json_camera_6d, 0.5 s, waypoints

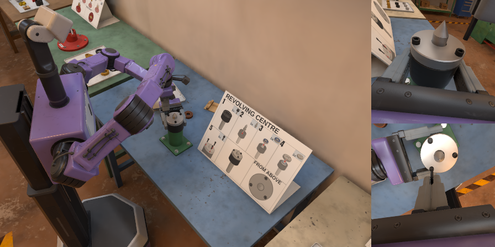R -83 -69 1286, 1 70 71, 26 68 -68, 4. L -45 3 1345, 25 81 -54, -97 18 -18, 74. Base. Camera 1883, -1 -70 -71
{"right": {"position": [-0.083, -0.069, 1.286], "rotation": [0.964, -0.196, 0.178, 0.264, 0.684, -0.680], "gripper": 0.004}, "left": {"position": [-0.045, 0.003, 1.345], "rotation": [0.048, -0.563, -0.825, -0.966, 0.184, -0.182], "gripper": 0.074}, "base": [0.000, 0.000, 0.000]}

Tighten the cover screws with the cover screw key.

{"right": {"position": [-0.042, -0.066, 1.215], "rotation": [0.730, -0.493, 0.473, 0.683, 0.516, -0.518], "gripper": 0.000}, "left": {"position": [-0.045, 0.003, 1.345], "rotation": [0.045, -0.560, -0.828, -0.965, 0.190, -0.181], "gripper": 0.063}, "base": [0.000, 0.000, 0.000]}
